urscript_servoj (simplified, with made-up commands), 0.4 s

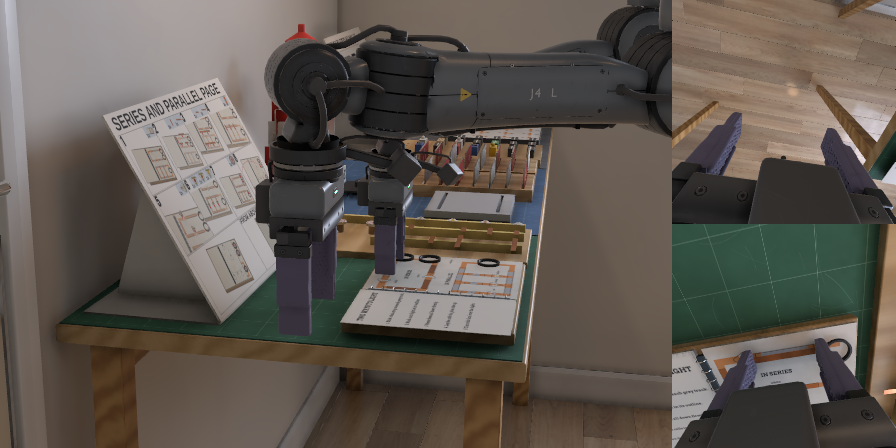R joints 6 -2 -19 73 3 -80 17, 433 -110 38, 0 0 -100, -1 -100 0, 70. L joints 5 2 24 91 0 -97 -24, 429 419 146, 0 0 -100, 0 -100 0, 94. Torso joints 716. Base. Camera 214 1330 466, 20 -95 -25, -98 -20 0
right: servoj([0.0973, -0.0427, -0.3336, 1.2825, 0.0515, -1.3890, 0.2940])
right: rq_move(66)
left: servoj([0.0878, 0.0393, 0.4169, 1.5962, -0.0001, -1.6923, -0.4187])
left: rq_move(0)
set_torso([0.716])
set_base([0.000, 0.000, 0.0000])

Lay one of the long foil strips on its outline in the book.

right: servoj([0.0948, -0.0422, -0.3332, 1.2829, 0.0512, -1.3864, 0.2937])
right: rq_move(50)
set_base([0.000, 0.000, 0.0001])
